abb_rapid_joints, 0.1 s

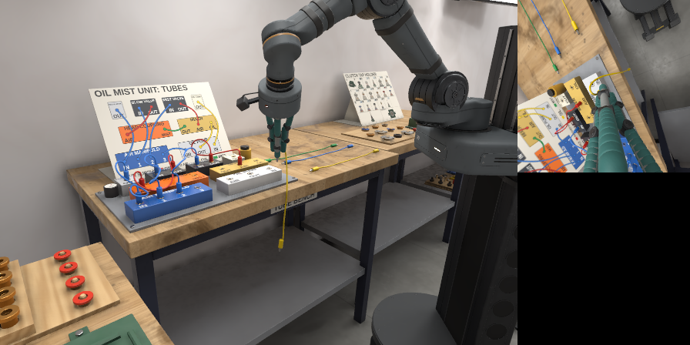R joints -40 20 37 87 -51 81 134, 574 105 941, 1 -46 -89, -82 50 -27, 15. Torso joints 715. Base. Camera 566 995 1184, 6 -94 -33, -100 -7 0
MoveAbsJ [-40.0,20.4,36.6,86.5,-50.9,80.8,134.1], vmax, fine, tool0;
g_MoveTo 14.8;
Set_torso [715.3];
Set_base [0.0,0.0,0.0];

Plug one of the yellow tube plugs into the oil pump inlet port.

MoveAbsJ [-34.5,18.9,40.7,79.4,-53.1,86.4,124.7], vmax, fine, tool0;
g_MoveTo 0.0;
Set_base [0.1,0.1,0.0];
